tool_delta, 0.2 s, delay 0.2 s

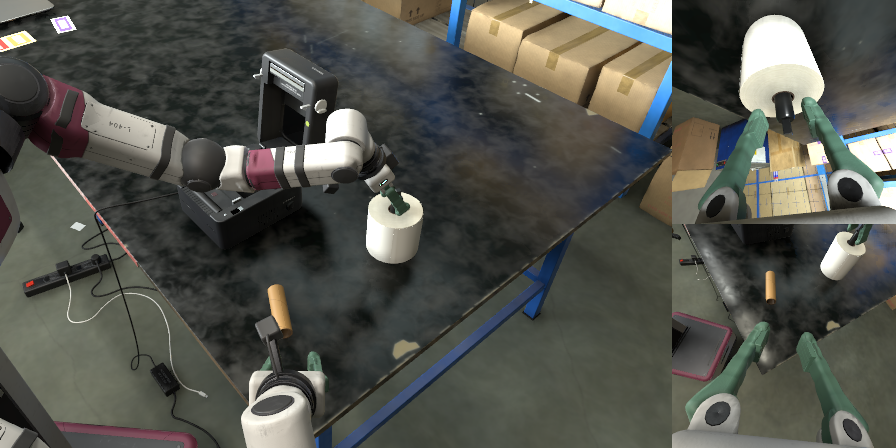R -51 675 418, 0 64 77, 100 0 0, 36. L 118 726 823, 46 86 22, -42 0 91, 44. Camera 864, 1 70 72, 100 -1 0

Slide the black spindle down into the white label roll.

R500500500500500500500 L513501441500500500500
